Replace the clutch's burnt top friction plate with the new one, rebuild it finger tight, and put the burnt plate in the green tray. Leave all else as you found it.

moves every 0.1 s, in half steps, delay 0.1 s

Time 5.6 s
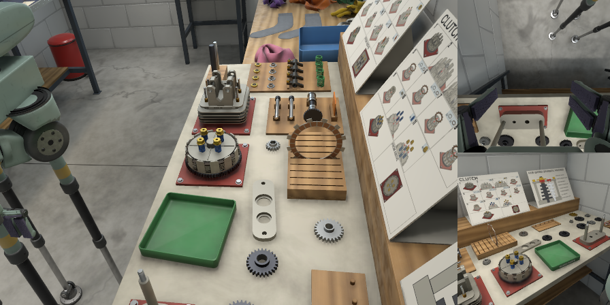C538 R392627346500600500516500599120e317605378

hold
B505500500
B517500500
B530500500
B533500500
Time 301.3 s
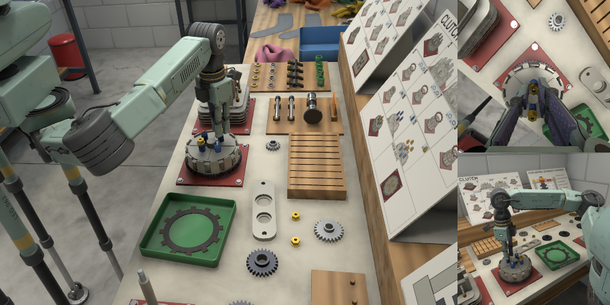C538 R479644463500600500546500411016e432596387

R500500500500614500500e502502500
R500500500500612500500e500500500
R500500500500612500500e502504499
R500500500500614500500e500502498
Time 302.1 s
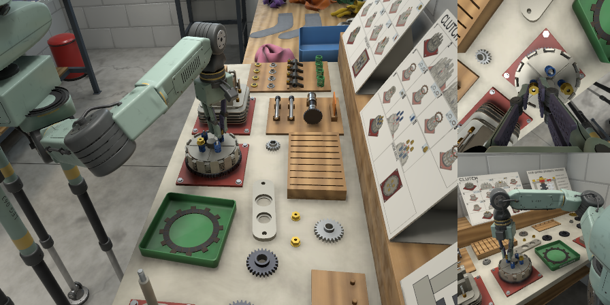C538 R479644463500600500419500441016e433596387

hold
R500500500500462500510
R500500500500422500507e519538497
R500500500500406500500
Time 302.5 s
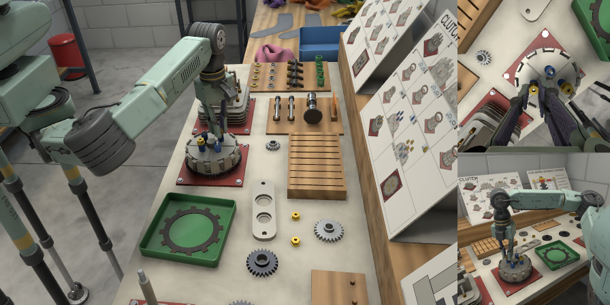C538 R479644463500600500424500435017e433597387

R500502500500408500500
R500500500500406500500e506514500
R500500500500412500477e500502500
R500500500500444500500
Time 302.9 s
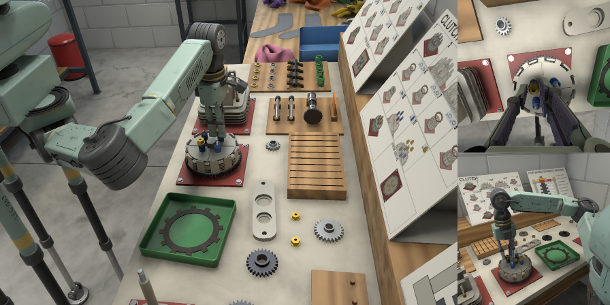C538 R479644463500600500492500400022e436604386

R500500500500480500500
hold
hold
hold
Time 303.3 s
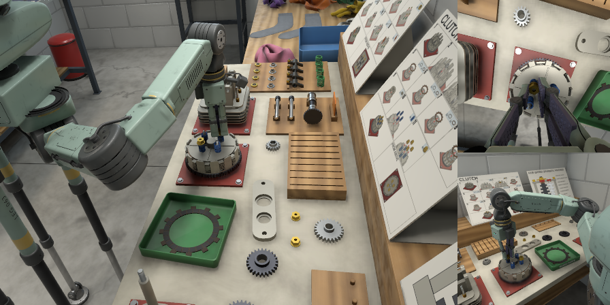C538 R479644463500600500509500400016e437605386

R502500500500508500500
R502500500500534500500
R502500500500564500500
R500500500500580500500
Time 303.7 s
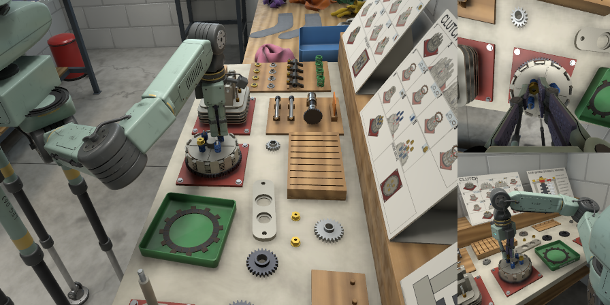C538 R479644463500600500493500400016e435602386

R500500498500578500500
R500500498498552500500
R500500498
R500500498500506500500
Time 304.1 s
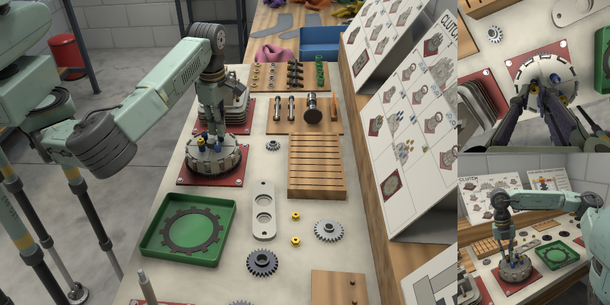C538 R479644463500600500453500412016e433597387

R500500498500502500500
R500500498500502500510
R500500498500500500509
hold
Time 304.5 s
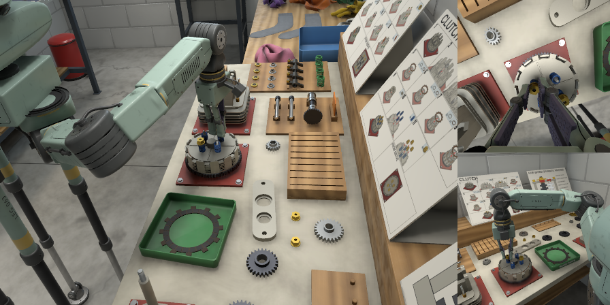C538 R479644463500600500451500413016e433597387

hold
R500496500
R500484500
R501470496500498500500
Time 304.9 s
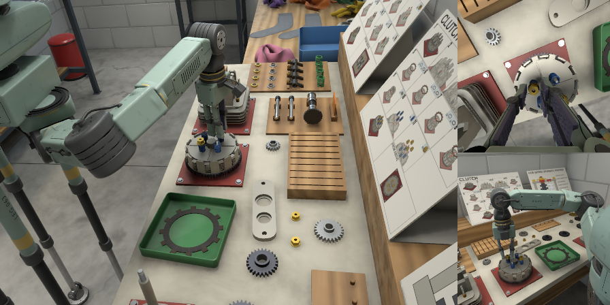C538 R479644463500600500451500413025e433597386

R515468479500480500500
R533476457500458500500
R549500434500438500500
R557522419500426500500e496540476
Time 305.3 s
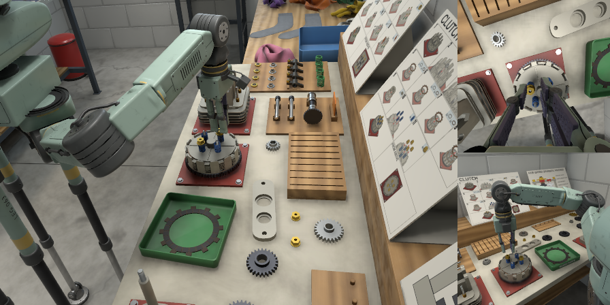C538 R482638459500600500465500406025e432597386

R562532415498420500500e491532477
R563534413498418500500e492528482
R562532416500420500500e491514487
R562532415500420498500e496516491
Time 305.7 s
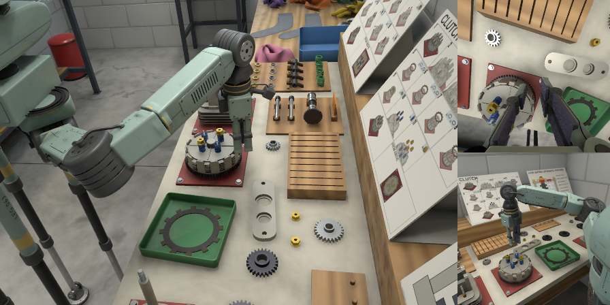C538 R495643441500600500521500402025e431605381

R563532413499418498500e500516494
R562534416499420498500e502508499
R562532416499420498500e510514502
R561530418499422498500e517524506
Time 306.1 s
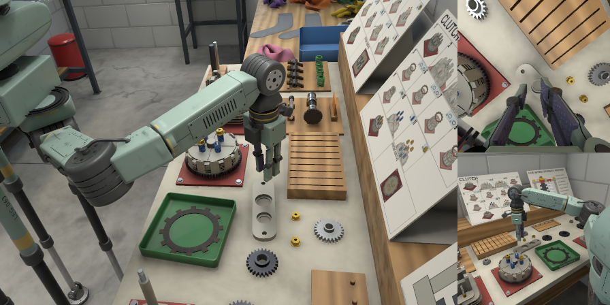C538 R510651420500600501577501436025e432609380

R556534423499428498500
R547536435499438498500
R528536462498462500500
R514532487
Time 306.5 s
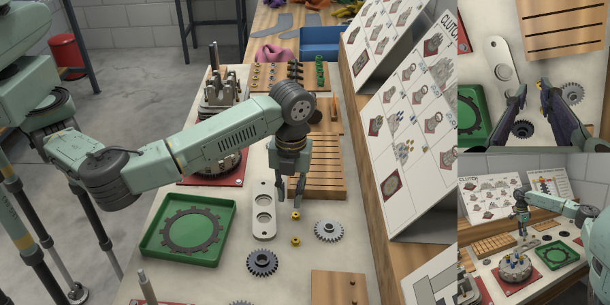C538 R520658406500600501597500476025e435614382

R504522501
R501508502500500498500
R500500500
hold
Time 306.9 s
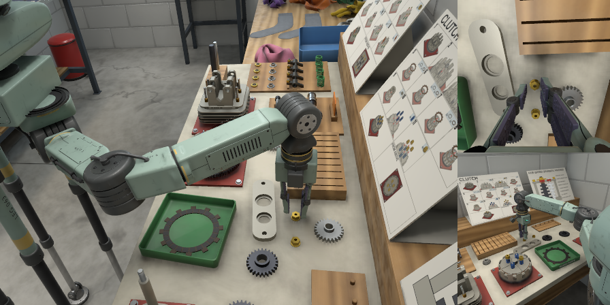C538 R522662405500600500598500483025e436616382

R500498500500496500500
R500498500500476500500
R500498500500452500500
R502500500500434500500
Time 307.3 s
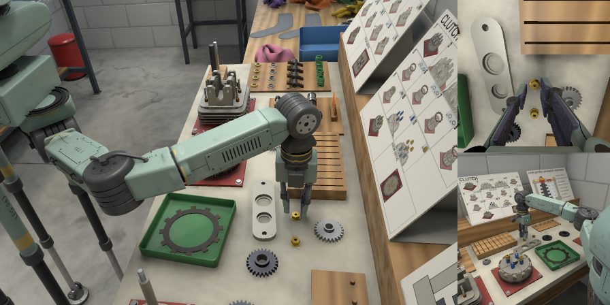C538 R522662404500600501600500494025e436616382

R502500500500422500500
R502500500500420500500
R502502499500420500500
R502502499500428500500
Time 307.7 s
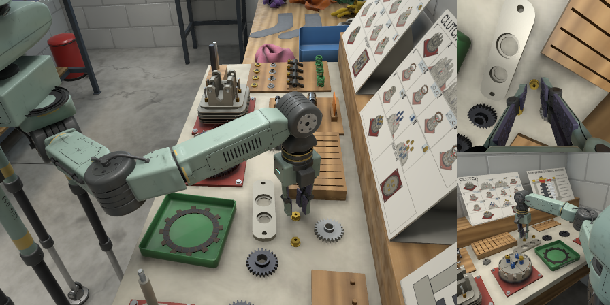C538 R522662404500600501590500543025e436617382

R500500500500438500500
R500500500500464500500
hold
hold
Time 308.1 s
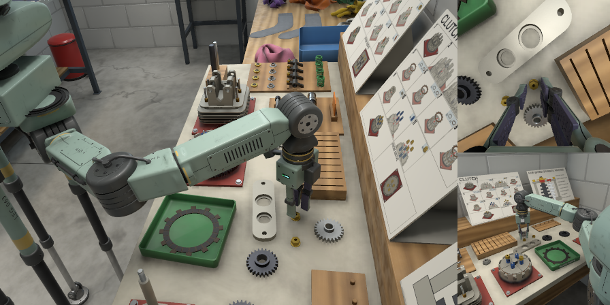C538 R522662404499600501564500577025e437617382

hold
R500510500
R500520502
R500524500
